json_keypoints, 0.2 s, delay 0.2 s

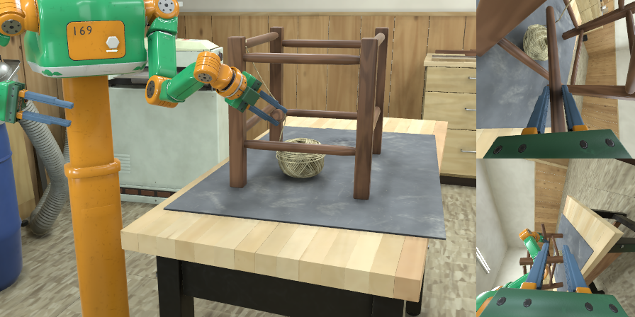R 285 -107 261, 43 87 -23, -10 -21 -97, 28. L 338 373 220, -10 82 -56, 10 57 81, 24. Camera 1485 -257 499, -87 40 -28, 42 91 -1
{"right": {"points": [233.1, -211.8, 288.5, 287.1, -102.1, 284.1, 282.3, -112.0, 237.6]}, "left": {"points": [350.3, 274.4, 287.4, 340.4, 385.4, 237.9, 335.8, 360.3, 202.0]}}

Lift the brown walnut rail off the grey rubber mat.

{"right": {"points": [233.1, -211.6, 288.6, 287.2, -102.0, 284.2, 282.4, -111.9, 237.7]}, "left": {"points": [334.7, 272.7, 286.6, 331.9, 375.4, 223.7, 325.4, 364.0, 208.6]}}
